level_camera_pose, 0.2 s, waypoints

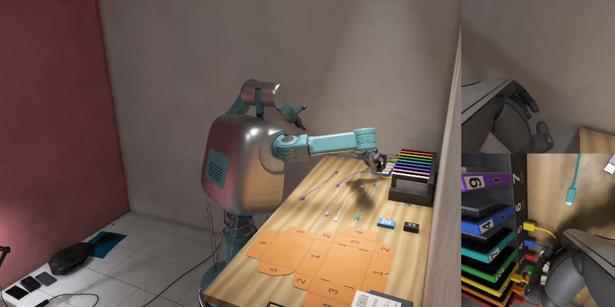R 751 714 1764, 92 0 38, 0 100 0, 2, tips 18 34 106, 18 57 108, 6 44 63. L 390 614 2065, 61 79 8, 13 0 -99, 10, tips 17 -29 106, 17 -65 108, 6 -43 74. Base. Camera 804, -2 34 94, 100 5 0
R688678691592500538500600500002t500500500i500500500m500500500 L597654766561579508513500401010t500500500i500500500m500500500 B500500500

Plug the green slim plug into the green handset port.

R692680690592500539500600500000t500505498i501494497m500501499 L597654766561579508513500401011i500500501
